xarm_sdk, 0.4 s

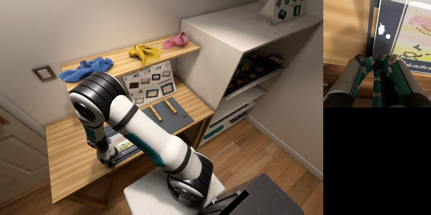R 439 243 46, 0 0 -100, -70 -71 0, 15, tips 0 -16 147, 15 -5 146, 8 13 146, -10 13 146, -16 -5 147. Base. Head -32 50. Camera 8 148 910, 54 -34 -77, -53 -85 0
arm.set_servo_cartesian([438.9, 243.2, 45.9, 179.8, 0.1, -44.7])
arm.set_gripper_position(83)
arm.move_thumb(0.0, -16.2, 146.9)
arm.move_index(14.6, -5.0, 145.6)
arm.move_middle(8.4, 12.5, 145.8)
arm.move_ring(-9.6, 12.6, 146.4)
arm.move_little(-15.9, -4.8, 147.1)
base.move(0.0, 0.0, 0.0)
head.move(-32.0, 50.1)

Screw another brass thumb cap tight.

arm.set_servo_cartesian([438.4, 243.7, 45.9, 179.8, 0.1, -40.0])
arm.set_gripper_position(78)
arm.move_thumb(0.0, -17.2, 147.0)
arm.move_index(15.6, -5.0, 145.6)
arm.move_middle(8.5, 13.6, 145.9)
arm.move_ring(-10.6, 12.7, 146.5)
arm.move_little(-16.9, -4.8, 147.2)
base.move(-0.1, 0.0, 0.0)
head.move(-31.9, 50.1)
